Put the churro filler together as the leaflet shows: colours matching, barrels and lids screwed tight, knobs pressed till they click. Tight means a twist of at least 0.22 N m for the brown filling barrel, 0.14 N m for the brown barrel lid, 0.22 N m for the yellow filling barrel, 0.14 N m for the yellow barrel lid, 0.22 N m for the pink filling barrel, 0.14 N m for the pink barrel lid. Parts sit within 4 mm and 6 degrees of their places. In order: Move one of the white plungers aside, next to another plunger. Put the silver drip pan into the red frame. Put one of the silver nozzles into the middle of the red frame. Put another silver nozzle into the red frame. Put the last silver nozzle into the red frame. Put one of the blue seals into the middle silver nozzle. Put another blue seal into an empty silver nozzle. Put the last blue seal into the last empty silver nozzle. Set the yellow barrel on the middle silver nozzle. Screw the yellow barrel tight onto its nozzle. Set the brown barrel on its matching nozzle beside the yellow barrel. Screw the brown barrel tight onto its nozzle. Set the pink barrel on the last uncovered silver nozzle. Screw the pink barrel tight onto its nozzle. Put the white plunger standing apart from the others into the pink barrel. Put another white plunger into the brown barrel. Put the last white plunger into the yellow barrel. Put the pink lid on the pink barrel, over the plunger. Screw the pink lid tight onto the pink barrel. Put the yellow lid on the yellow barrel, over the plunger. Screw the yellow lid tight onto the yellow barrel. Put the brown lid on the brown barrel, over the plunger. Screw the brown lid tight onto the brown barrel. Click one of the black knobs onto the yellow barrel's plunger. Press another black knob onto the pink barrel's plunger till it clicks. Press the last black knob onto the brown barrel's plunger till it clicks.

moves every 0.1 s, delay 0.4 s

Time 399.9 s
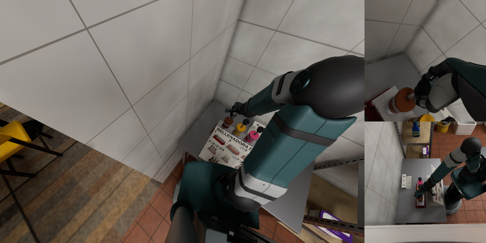C559 R582666359498600499535502594022t516527624i524565625m505563623e561538287

Rt500491500i500508500
Rt500497501
Rt500501501m500500501
Rt500500501i500501500m500501500
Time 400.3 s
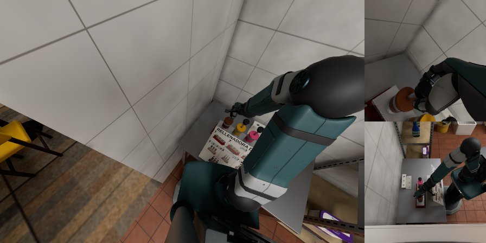C559 R582666359498600499535502594048t515515624i524579625m506577624e561538287

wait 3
R500499500
R500493500
R500486500
R500482499
R500482499501500500500
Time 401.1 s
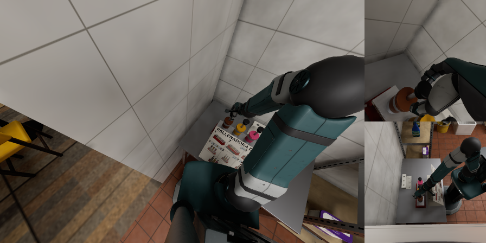C559 R582666359498600499535502594054t515513625i524581625m506581625e561538287

R500484499
R500486499501500500500
R500492500501500500500
R500497500
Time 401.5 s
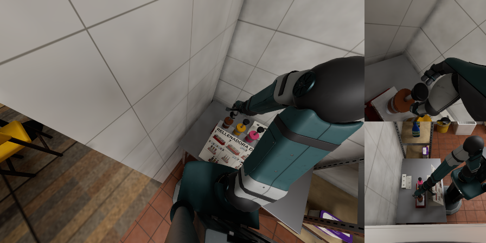C559 R582661359498600499535502594054t515513625i524581625m506581625e559536283

hold
hold
Rt500505499i500495500m500495500
hold
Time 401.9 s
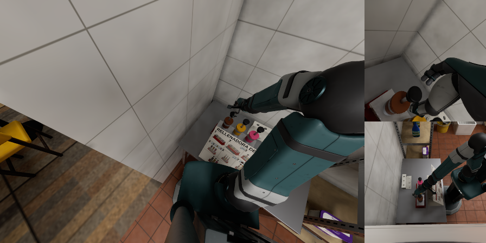C559 R582656358498600501536500593054t515513625i524581625m506581625e558534278

Rt500505500i500495500m500495500
Rt500504500i500496500m500495500
Ri500496500m500495500
Rt500504500i500496500m500495500
